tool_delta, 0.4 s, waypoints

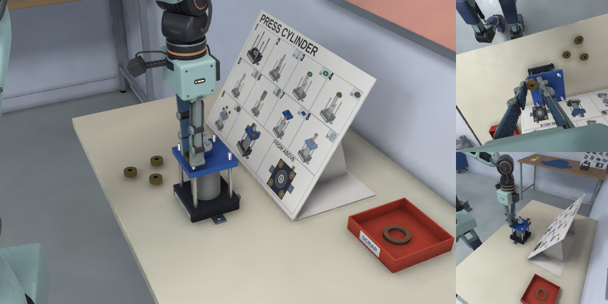R -69 519 828, 0 100 0, -44 0 90, 27. Base. Camera 1474, -1 54 84, 100 1 0

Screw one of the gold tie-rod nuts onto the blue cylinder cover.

R500501514500500500474 B500500500
